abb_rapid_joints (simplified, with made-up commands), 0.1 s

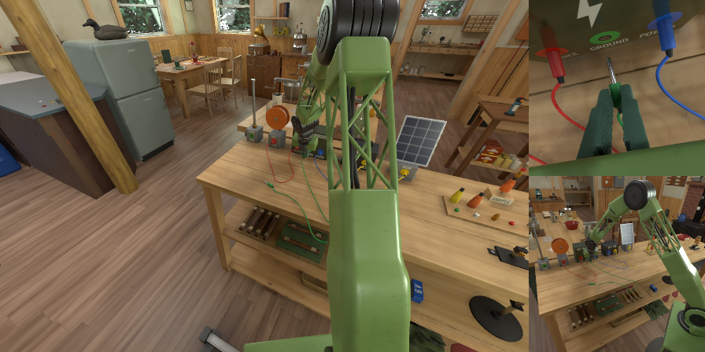R joints 5 37 104 -28 21 52, 910 -110 918, 32 -20 -93, -53 -85 0, 12. Torso joints 568. Base. Head -6 38. Camera 26 186 1502, 78 -8 -62, -10 -100 0
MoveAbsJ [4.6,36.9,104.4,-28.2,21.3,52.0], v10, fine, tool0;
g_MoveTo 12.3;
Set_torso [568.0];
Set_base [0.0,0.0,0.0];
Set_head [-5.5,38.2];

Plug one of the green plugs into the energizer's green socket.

MoveAbsJ [4.8,36.9,104.0,-27.5,21.6,51.1], v30, fine, tool0;
g_MoveTo 0.0;
Set_base [0.1,0.1,0.0];
